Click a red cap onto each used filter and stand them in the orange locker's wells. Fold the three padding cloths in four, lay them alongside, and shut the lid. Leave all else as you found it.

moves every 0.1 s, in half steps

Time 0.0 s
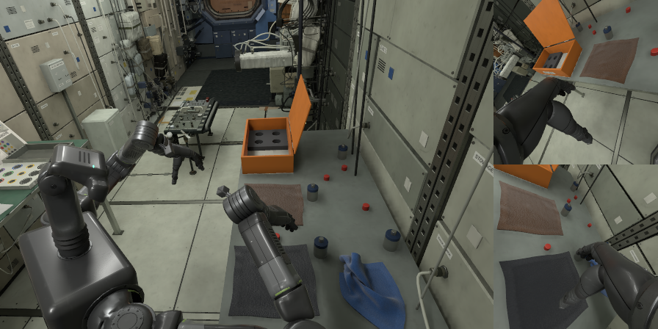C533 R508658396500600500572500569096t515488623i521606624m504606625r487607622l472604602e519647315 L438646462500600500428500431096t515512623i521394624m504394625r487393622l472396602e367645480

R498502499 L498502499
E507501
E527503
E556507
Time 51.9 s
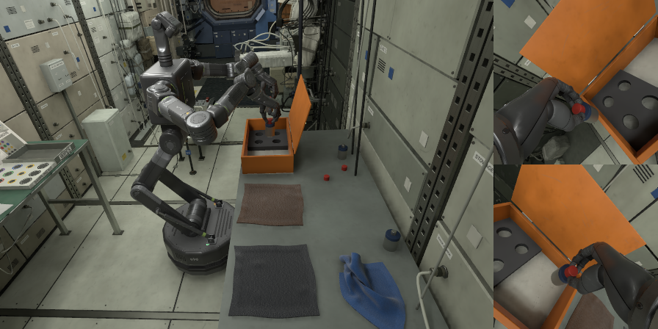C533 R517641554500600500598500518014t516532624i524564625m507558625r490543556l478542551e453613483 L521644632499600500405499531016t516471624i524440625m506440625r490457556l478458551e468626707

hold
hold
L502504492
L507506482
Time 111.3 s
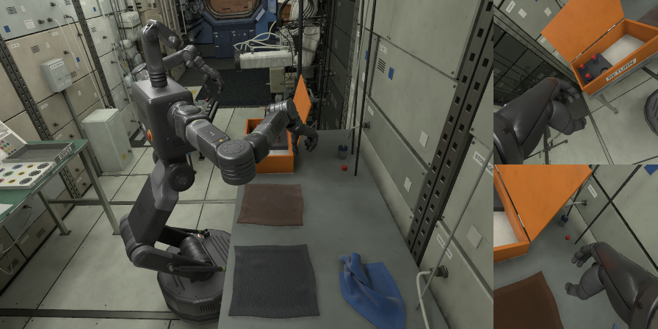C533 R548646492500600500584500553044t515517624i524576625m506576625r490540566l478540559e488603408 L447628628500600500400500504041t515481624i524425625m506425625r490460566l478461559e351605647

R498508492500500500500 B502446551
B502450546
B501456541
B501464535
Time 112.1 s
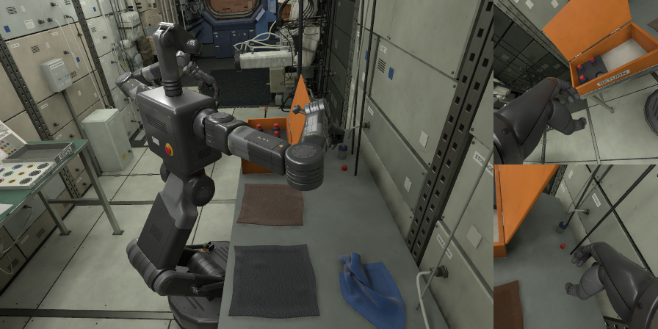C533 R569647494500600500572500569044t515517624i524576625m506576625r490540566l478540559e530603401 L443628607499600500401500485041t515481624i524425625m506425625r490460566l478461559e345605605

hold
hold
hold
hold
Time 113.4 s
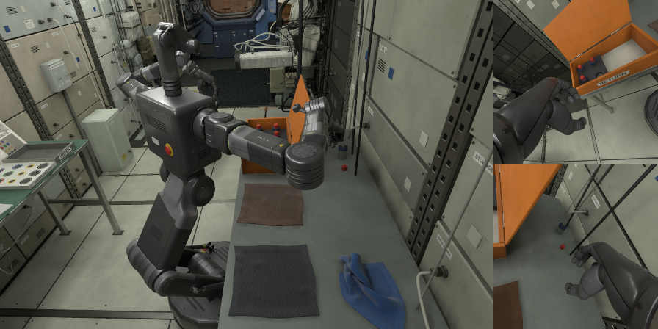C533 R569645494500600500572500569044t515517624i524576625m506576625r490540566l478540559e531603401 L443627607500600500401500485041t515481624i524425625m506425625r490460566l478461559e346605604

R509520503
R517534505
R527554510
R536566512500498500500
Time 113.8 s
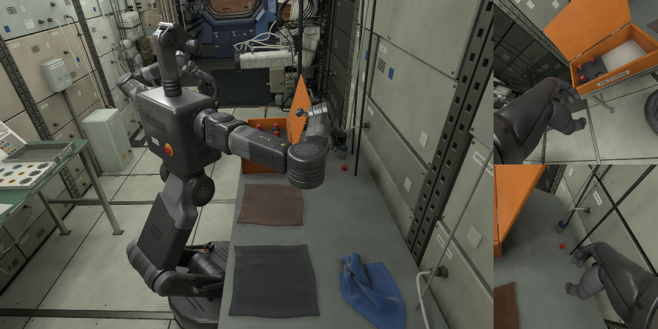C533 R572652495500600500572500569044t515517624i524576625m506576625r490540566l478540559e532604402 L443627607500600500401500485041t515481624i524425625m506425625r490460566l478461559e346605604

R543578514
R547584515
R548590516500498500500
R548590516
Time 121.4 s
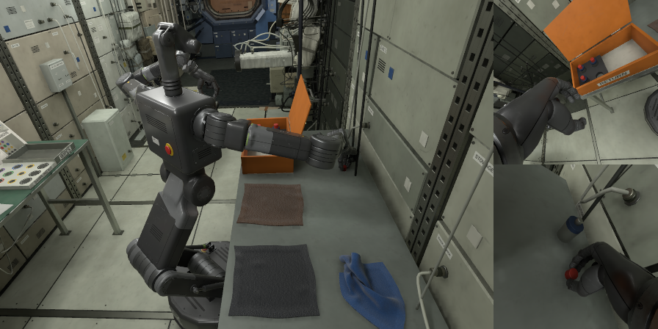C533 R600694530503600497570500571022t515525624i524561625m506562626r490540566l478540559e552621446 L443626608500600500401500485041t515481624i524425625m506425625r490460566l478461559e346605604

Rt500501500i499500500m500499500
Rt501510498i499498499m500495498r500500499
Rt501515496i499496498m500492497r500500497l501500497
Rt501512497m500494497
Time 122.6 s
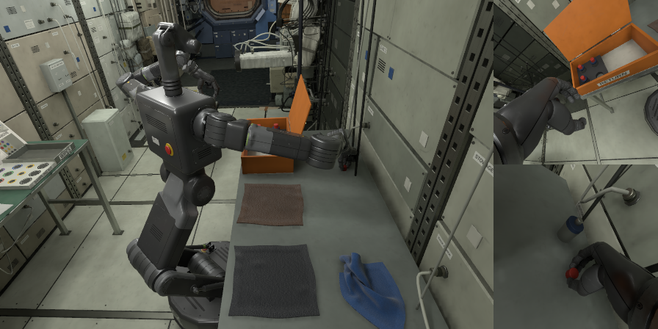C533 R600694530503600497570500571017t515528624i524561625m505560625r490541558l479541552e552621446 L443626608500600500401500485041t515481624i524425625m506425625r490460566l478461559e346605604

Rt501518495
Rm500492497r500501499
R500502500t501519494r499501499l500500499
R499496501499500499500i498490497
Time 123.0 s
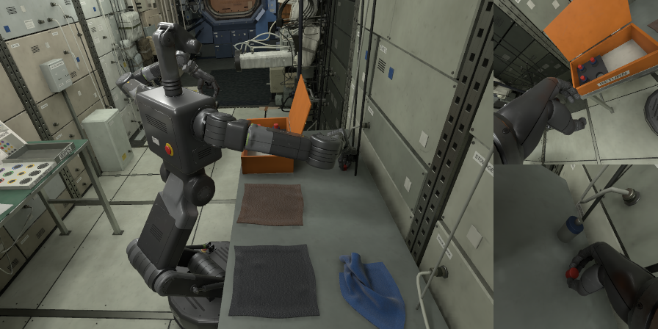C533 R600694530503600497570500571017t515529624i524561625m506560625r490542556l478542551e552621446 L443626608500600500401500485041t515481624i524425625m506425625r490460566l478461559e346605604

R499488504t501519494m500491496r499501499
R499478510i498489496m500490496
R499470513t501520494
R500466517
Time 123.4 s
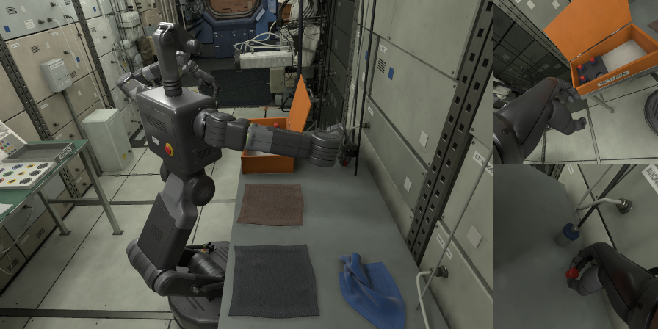C533 R600688532504600496570500571016t515529624i523561625m506560625r489543556l478542551e553620446 L443626608500600500401500485041t515481624i524425625m506425625r490460566l478461559e346605604

R502464518
R502462521
R503462520
R503464520
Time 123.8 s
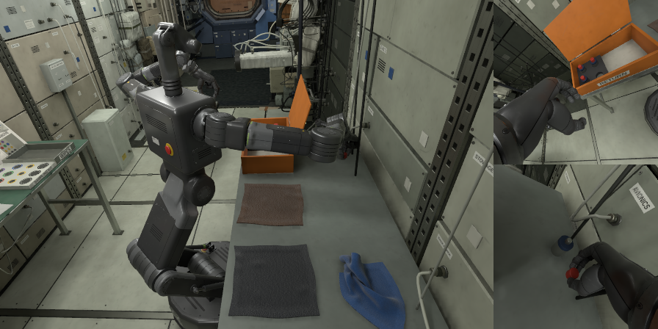C533 R601679537504600496570500571016t515529624i523561625m506560625r489543556l478542551e554617448 L443626608500600500401500485041t515481624i524425625m506425625r490460566l478461559e346605604

R505464521
R505464524
R505470530
R506480537
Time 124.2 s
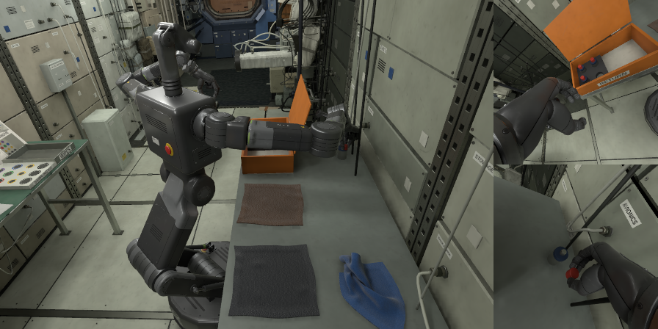C533 R602672542504600496570500571016t515529624i523561625m506560625r489543556l478542551e555614452 L443626608500600500401500485041t515481624i524425625m506425625r490460566l478461559e346605604

R508490541
R509498545
R508504544
R508508541
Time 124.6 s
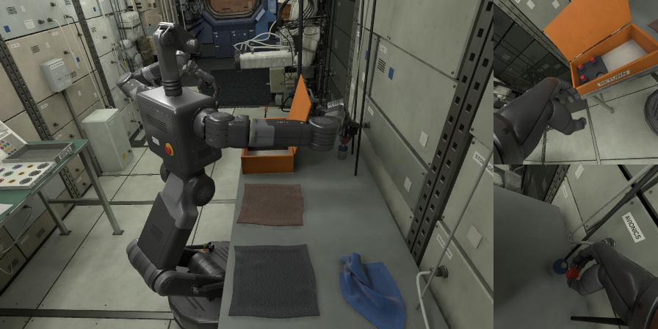C533 R604670551504600496570500571016t515529624i523561625m506560625r489543556l478542551e555614462 L443626608500600500401500485041t515481624i524425625m506425625r490460566l478461559e346605604

R506506534
R505506527
R503506517
R502506507
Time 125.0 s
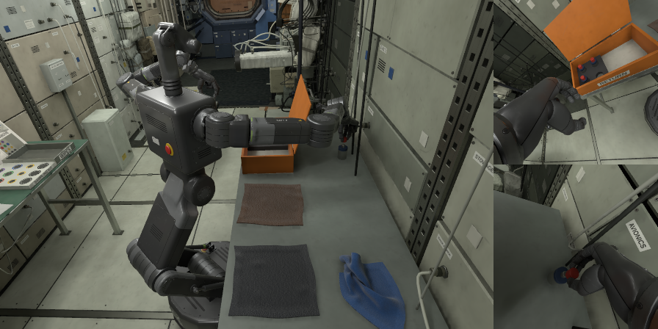C533 R605671556504600496570500571016t515529624i523560625m506559625r489543556l478542551e554615468 L443626608500600500401500485041t515481624i524425625m506425625r490460566l478461559e346605604

hold
hold
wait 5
R500508500501500499500
R500510500
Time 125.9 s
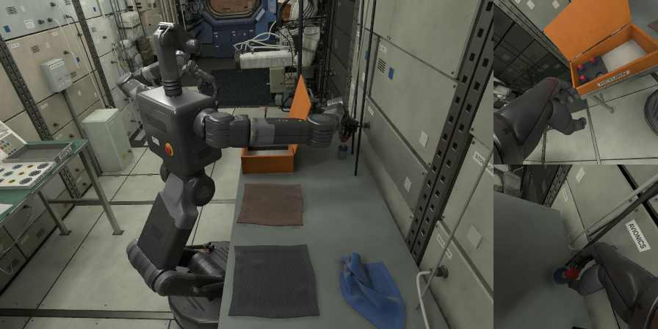C533 R605671556504600497571500571016t515529624i523560625m506559625r489543556l478542551e554615468 L443626608500600500401500485041t515481624i524425625m506425625r490460566l478461559e346605604

R500512500503498497500
R500514500503498497500
R499516499503500497500
R499516499503500497500
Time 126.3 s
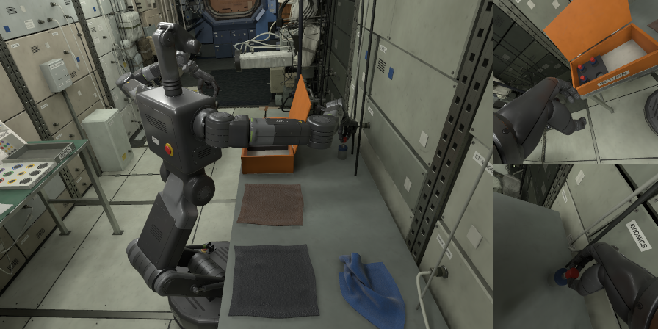C533 R605672556506600499570497571016t515529624i523560625m506559625r489543556l478542551e554616467 L443626608500600500401500484041t515481624i524425625m506425625r490460566l478461559e346605604

R499516499504500496500
R499514499t500521493
R500512497503500497500
R500510497
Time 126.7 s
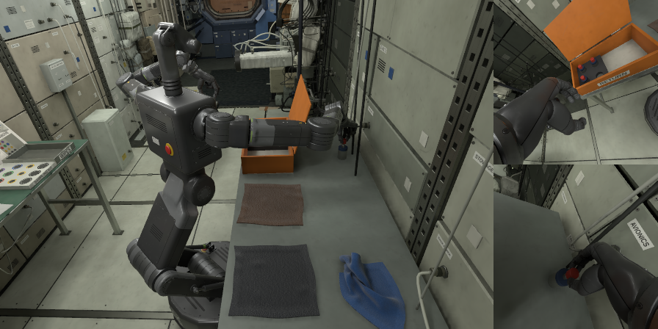C533 R605673556508600501570494571016t514529624i523560625m506560625r489543556l478542551e554617466 L443626608500600500401500484041t515481624i524425625m506425625r490460566l478461559e346605604

hold
hold
hold
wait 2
Rt503520493m500490495
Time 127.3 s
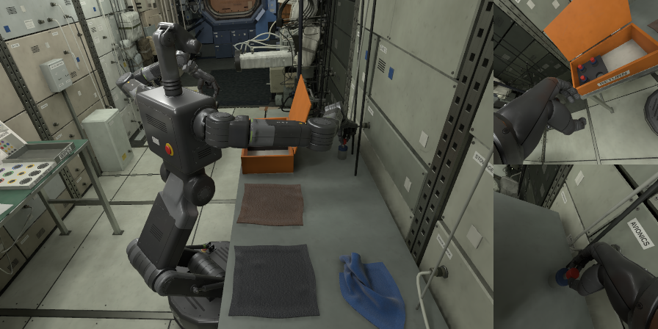C533 R605674556509600501570493571016t513529624i523560625m506560625r489543556l478542551e554617466 L443626608500600500401500485041t515481624i524425625m506425625r490460566l478461559e346605604

hold
hold
R499508499
R499510499
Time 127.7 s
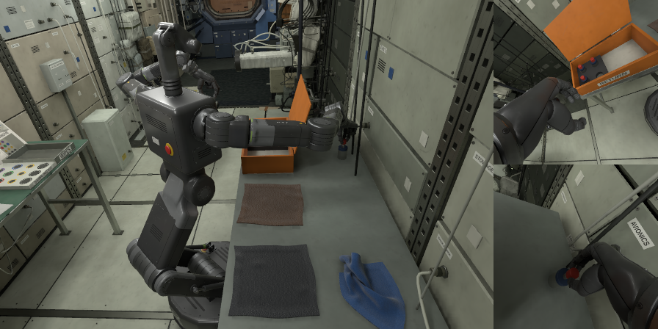C533 R605674556509600501570493571016t514529624i523561625m506560625r489543556l478542551e554617466 L443626608500600500401500485041t515481624i524425625m506425625r490460566l478461559e346605604

R499512501
R500512500
R499512499
R499512499
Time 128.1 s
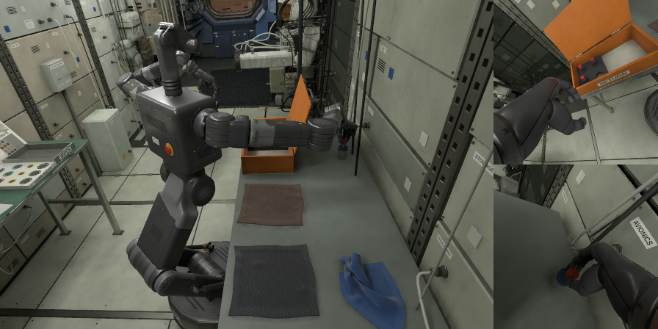C533 R604675557509600501570493571016t514529624i523561625m506560625r489543556l478542551e554617466 L443626608500600500401500485041t515481624i524425625m506425625r490460566l478461559e346605604

R499512499
R500512497
R500512497
R500512497
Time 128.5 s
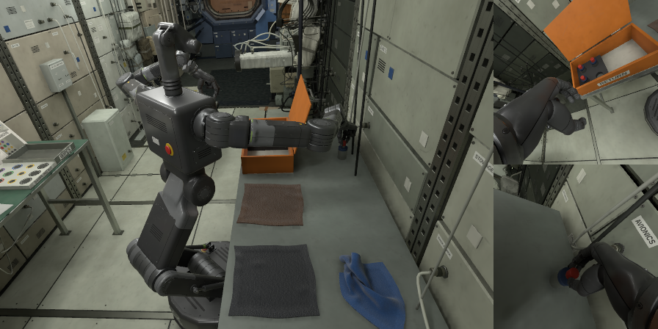C533 R604676556509600501570493571016t514529624i523561625m506560625r489543556l478542551e554618466 L443626608500600500401500485041t515481624i524425625m506425625r490460566l478461559e346605604

R499514499
R499514499
R499512499
R499512499
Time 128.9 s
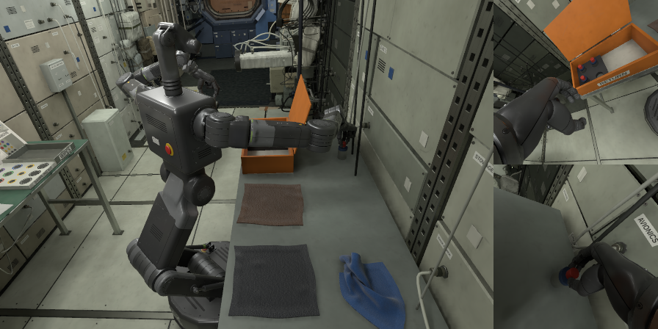C533 R604678557509600501570493571016t514529624i523561625m506560625r489543556l478542551e554619466 L443626608500600500401500485041t515481624i524425625m506425625r490460566l478461559e346605604

R499512499
R499514499
R499512499
R499514499
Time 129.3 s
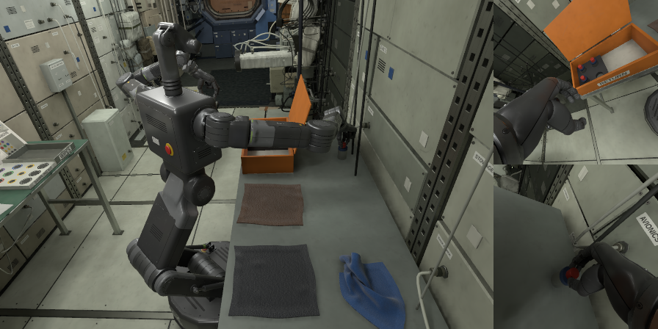C533 R604679557509600501570493571016t514529624i523561625m506560625r489543556l478542551e554619467 L443626608500600500401500485041t515481624i524425625m506425625r490460566l478461559e346605604

R500514497
R500516497
R499518499
R499518499
R499520499
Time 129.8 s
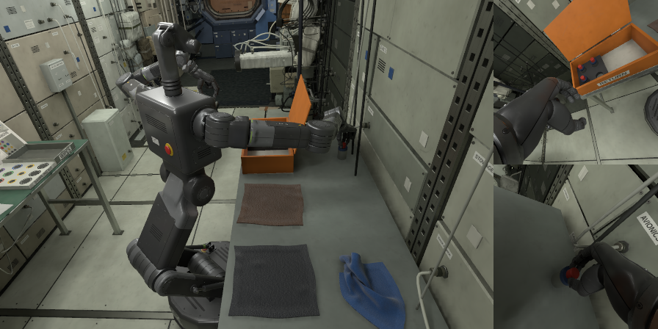C533 R604679557509600501570493571016t514530623i523560625m506560625r489543556l478542551e554619467 L443626608500600500401500485041t515481624i524425625m506425625r490460566l478461559e346605604

R501502499500500500500t503519494 L501502499
hold
R501504499
hold
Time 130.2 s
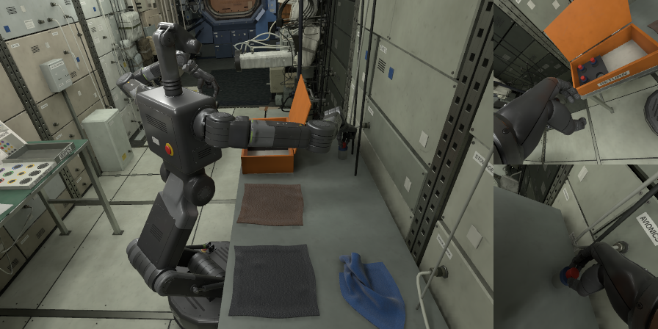C533 R605679557509600501570493571016t515529624i523560625m506560625r489543556l478542551e554619467 L443626608500600500401500485041t515481624i524425625m506425625r490460566l478461559e346605605

hold
hold
R496498496500498500500
R493490493
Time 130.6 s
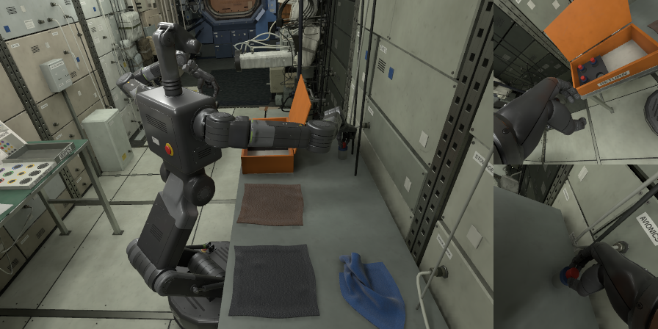C533 R604679556509600501570493571016t515529624i523561625m506560625r489543556l478542551e554619466 L443626608500600500401500484041t515481624i524425625m506425625r490460566l478461559e346605605

R488486483500494500500
R487490473500492503500
R482494463499486504500
R481492459500480506500
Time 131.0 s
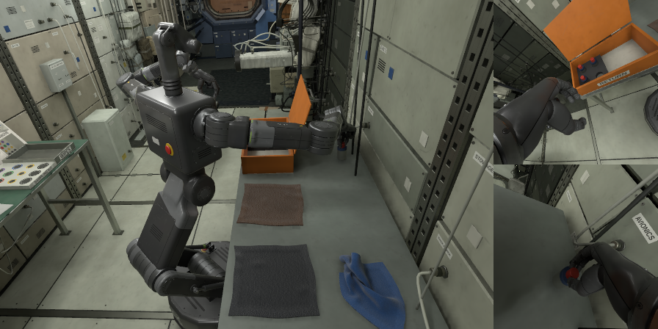C533 R602676552507600501566494575016t515529624i523561625m506560625r489543556l478542551e554618460 L443626608499600500401500485041t515481624i524425625m506425625r490460566l478461559e346605604

R480496455500476506500
R479500449500476506500
R479508447499482504500
R479506447499488504500
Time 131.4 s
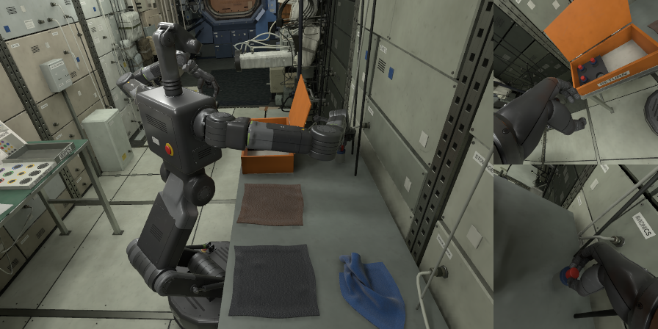C533 R598675543504600502554496584016t515529624i523561625m506560625r489543556l478542551e554616449 L443626608500600500401500485041t515481624i524425625m506425625r490460566l478461559e346605605

R481506448
R485504446499498501500
R485504446499498501500
R484502448
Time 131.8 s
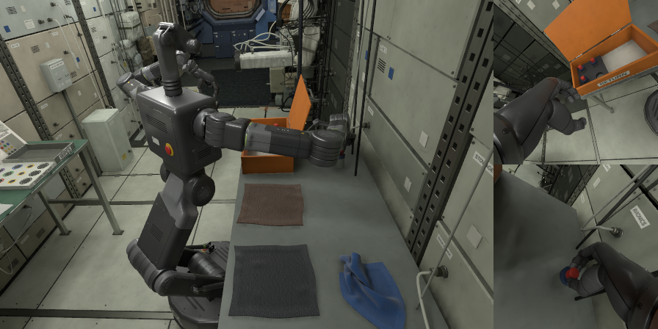C533 R594675532503600501551498586016t515529624i523561625m506560625r489543556l478542551e552615439 L443626608500600500401500485041t515481624i524425625m506425625r490460566l478461559e346605605

R481502448
R481500448500502500500
R479498449499504499500
R478496451
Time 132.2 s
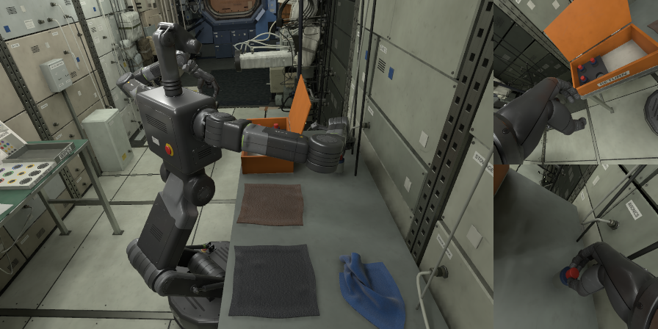C533 R591674522503600501552498585016t515529624i523561625m506560625r489543556l478542551e549613429 L443626607500600500401500485041t515481624i524425625m506425625r490460566l478461559e346605605

R478496451500504500500
R478496451500504500500
R478496451
R477494452500502497500
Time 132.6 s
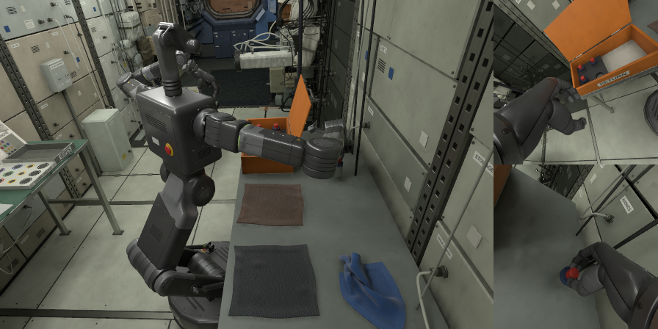C533 R586672512504600501554497584016t515529624i523561625m506560625r489543556l478542551e545611419 L443626607500600500401500485041t515481624i524425625m506425625r490460566l478461559e346605605

R475488457
R470482462500504500500
R468476469500502500500
R466472475501502499500
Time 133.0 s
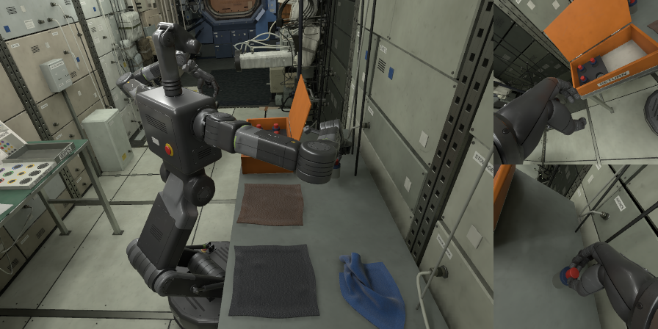C533 R581668505505600501556496583016t515529624i523561625m506560625r489543556l478542551e540608411 L443626607500600500401500485041t515481624i524425625m506425625r490460566l478461559e346605605

R466470478
R464470479500502500500
R466470481500502500500
R466468481
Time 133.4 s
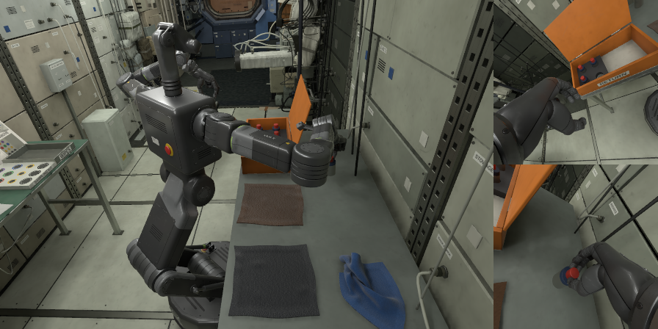C533 R574660500506600502556495582016t515529624i523561625m506560625r489543556l478542551e535605405 L443626607500600500401500485041t515481624i524425625m506425625r490460566l478461559e346605605

R464470482501502499500
R464470482
R466470481
R466470481499502499500
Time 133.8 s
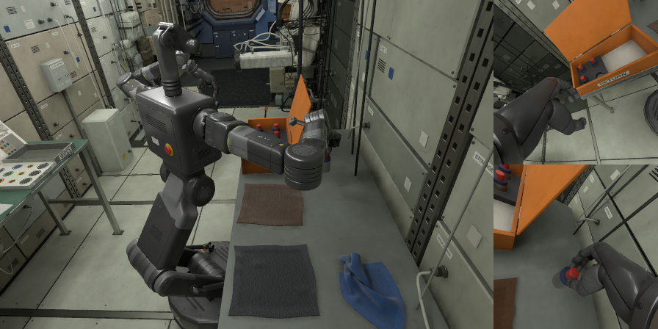C533 R567653496507600502557494582016t515529624i523561625m506560625r489543556l478542551e530603399 L443626607500600500401500485041t515481624i524425625m506425625r490460566l478461559e346605605

R469472483
R472476486
R479482488500500500500
R483490492
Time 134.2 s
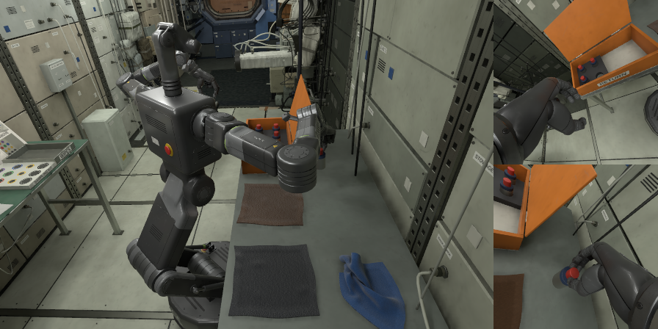C533 R561647493508600502558494581016t515529624i523561625m506560625r489543556l478542551e525601396 L443625607500600500401500485041t515481624i524425625m506425625r490460566l478461559e346605605

R493498496
R497504500
R501506501
hold
hold
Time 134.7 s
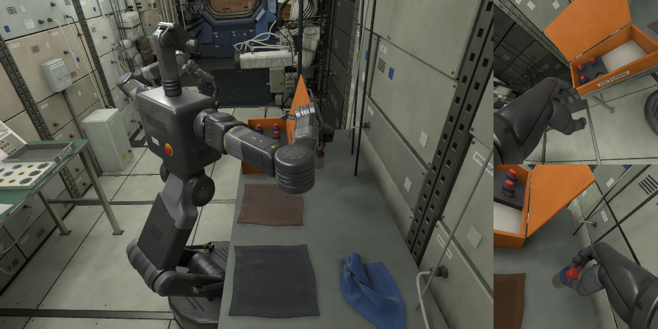C533 R560646492508600502558494581016t515529624i523561625m506560625r489543556l478542551e524601395 L443625607500600500401500485041t515481624i524425625m506425625r490460566l478461559e346605605

hold
hold
R501506504
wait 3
R489508509500496500500
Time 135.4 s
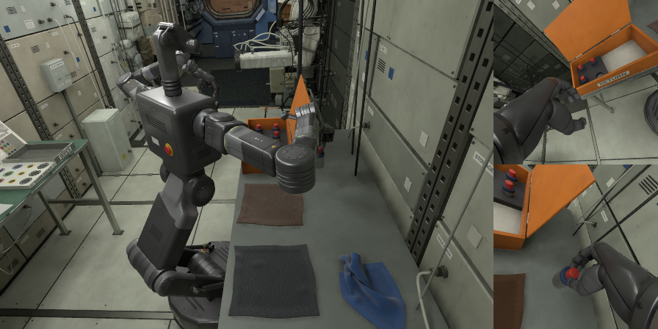C533 R560646493508600502558494581016t515529624i523561625m506560625r489543556l478542551e525601395 L443625607500600500401500485041t515481624i524425625m506425625r490460566l478461559e346605605

R475510517500492500500
R459510527501486499500
R447510535503482500500t501519494i499490496
R436510543501478501500
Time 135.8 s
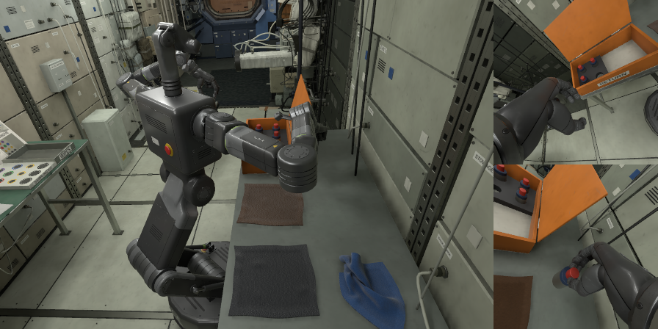C533 R553646497508600504551493586016t515529624i524560625m506560625r489543556l478542551e526601397 L443625607500600500401500484041t515481624i524425625m506425625r490460566l478461559e346605605

R429512551500478500500
R430512558500478500500
R434510565500482500500
R443508570500486503500
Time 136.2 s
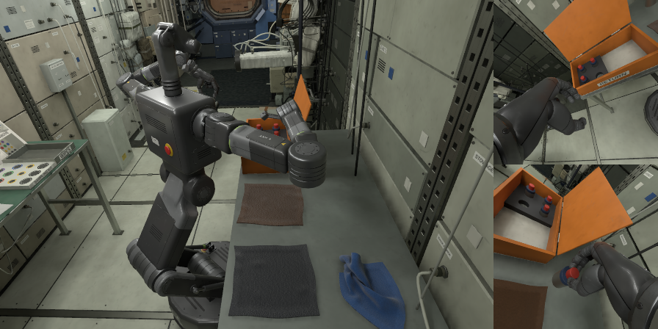C533 R539647508508600505538493592016t515529624i524560624m506560625r489543556l478542551e535604405 L443625607500600500401500484041t515481624i524425625m506425625r490460566l478461559e346605605

R447508574500490503500e566512587
R450508577500494500500e565510599
R452504576501496499500
R450506577500496500500
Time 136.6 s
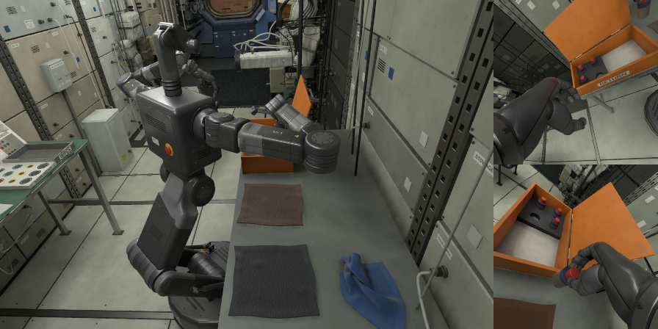C533 R529647523507600505533493594016t515529624i524560624m506560625r489543556l478542551e547607424 L443625607500600500401500485041t515481624i524425625m506425625r490460566l478461559e346605605

R454506578500496500500
R459506580
R464506583501498499500
R470506585
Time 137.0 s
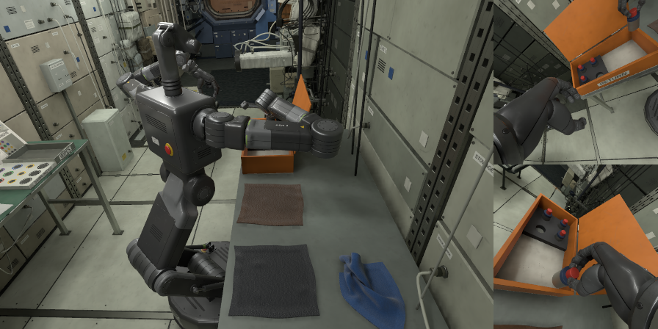C533 R520647539507600505531493595016t515529624i524560624m506560625r489543556l478542551e554610447 L443626608500600500401500485041t515481624i524425625m506425625r490460566l478461559e346605605

R473508585
R476508585e499498605
R476508585
R474506587
